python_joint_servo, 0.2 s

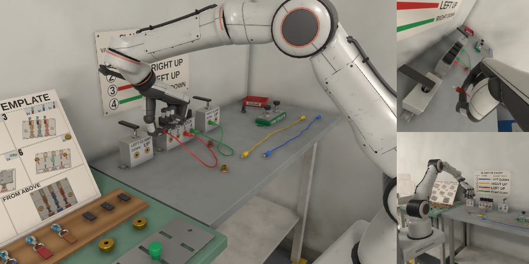R joints -21 34 72 -68 102 78, 695 99 103, 0 -1 -100, 15 -99 1, 0, tips 24 54 153, 26 80 155, 9 64 89, -15 61 80, -31 59 72. Torso joints 430. Base. Camera -45 627 479, 69 -62 -38, -67 -74 0
arm.servo_j([-0.368, 0.595, 1.258, -1.193, 1.783, 1.358])
arm.gripper.move(0.000)
arm.move_thumb(0.024, 0.054, 0.153)
arm.move_index(0.026, 0.080, 0.155)
arm.move_middle(0.009, 0.064, 0.089)
arm.move_ring(-0.015, 0.061, 0.080)
arm.move_little(-0.031, 0.059, 0.072)
torso.move(0.430)
base.move(0.000, 0.000, 0.000)

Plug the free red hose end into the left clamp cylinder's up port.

arm.servo_j([-0.379, 0.620, 1.303, -1.164, 1.728, 1.458])
arm.move_thumb(0.029, 0.080, 0.138)
arm.move_index(0.031, 0.055, 0.139)
